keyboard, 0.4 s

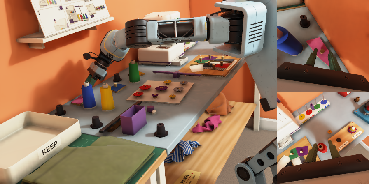R 496 373 1956, -38 76 52, 82 0 58, 36. L -288 505 1455, -61 76 -23, -36 -1 93, 36. Base. Camera 551, -3 35 94, 100 10 0

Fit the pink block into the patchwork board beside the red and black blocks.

L> a8 f15 s4
